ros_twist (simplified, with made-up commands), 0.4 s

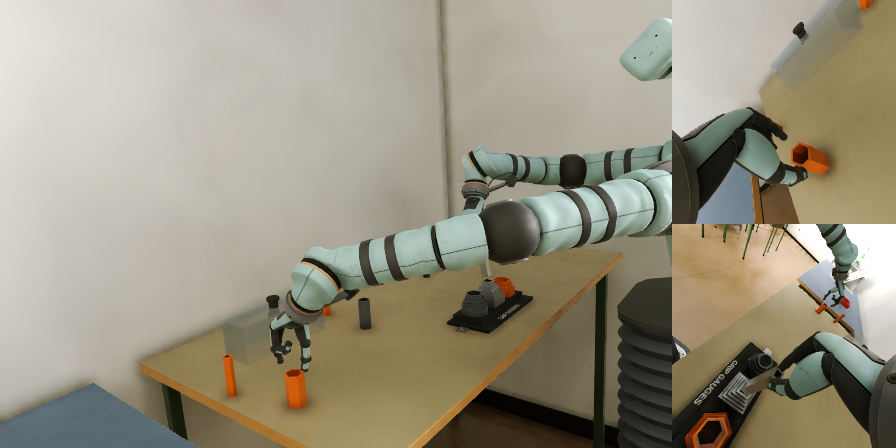R 504 74 171, -14 -13 -98, 1 99 -13, 4, tips 13 27 105, 13 51 105, 6 37 53. L 587 633 84, 0 0 -100, -100 -6 0, 29, tips 13 -10 105, 13 -68 105, 5 -36 63. Base. Camera -72 1208 507, 66 -72 -20, -75 -66 -8

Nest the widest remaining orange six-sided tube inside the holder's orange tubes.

right_twist: {linear: {x: -0.001, y: -0.007, z: -0.019}, angular: {x: -0.03, y: 0.04, z: 0.02}}
right_gripper: {position: 0.000}
right_thumb: {thumb_x: 0.000, thumb_y: 0.000, thumb_z: 0.000}
right_index: {index_x: 0.000, index_y: 0.000, index_z: 0.000}
right_middle: {middle_x: 0.000, middle_y: 0.000, middle_z: 0.000}
left_twist: {linear: {x: 0.001, y: -0.005, z: -0.041}, angular: {x: 0.00, y: 0.00, z: -0.02}}
left_gripper: {position: 0.024}
left_thumb: {thumb_x: 0.000, thumb_y: -0.014, thumb_z: -0.001}
left_index: {index_x: 0.000, index_y: 0.013, index_z: -0.001}
left_middle: {middle_x: 0.000, middle_y: 0.000, middle_z: -0.003}
cmd_vel: {linear: {x: 0.000, y: 0.000}, angular: {z: 0.000}}
